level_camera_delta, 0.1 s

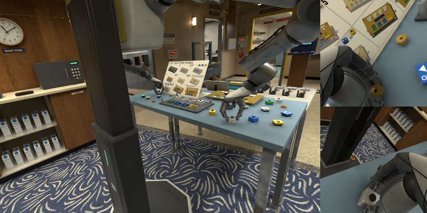R 316 319 672, 0 100 0, -94 0 33, 25, tips 15 30 134, 26 71 135, 7 71 135, -11 45 62. L -41 329 1319, 0 100 0, -98 0 -21, 17, tips 16 -33 134, 26 -67 135, 7 -67 135, -11 -45 62. Base. Camera 1196, -3 33 94, 100 9 0

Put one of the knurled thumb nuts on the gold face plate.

R497466508500501500485t502521493i499490497m499489496r500501498 L500500500500500500485t500487497i498507498m500506498r500499498 B500500500
